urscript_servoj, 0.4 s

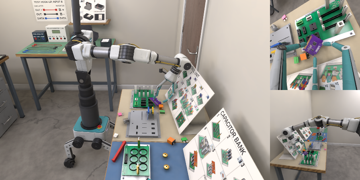R joints 103 22 -125 45 -63 102 153, 606 -243 40, -45 -17 -88, 62 65 -44, 72, tips 0 -42 200, 37 21 200, -37 21 199. Torso joints 287. Base. Camera 583 -1431 799, -10 86 -51, 99 11 -2
servoj([1.8023, 0.3921, -2.1817, 0.7889, -1.1082, 1.7837, 2.6705])
rq_move(150)
set_thumb([0.000, -0.042, 0.200])
set_index([0.037, 0.021, 0.200])
set_middle([-0.037, 0.021, 0.199])
set_torso([0.287])
set_base([0.000, 0.000, 0.0000])

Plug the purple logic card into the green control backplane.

servoj([1.7909, 0.4133, -2.1815, 0.8325, -1.1159, 1.7544, 2.6922])
rq_move(163)
set_thumb([0.000, -0.037, 0.200])
set_index([0.032, 0.018, 0.200])
set_middle([-0.033, 0.019, 0.199])
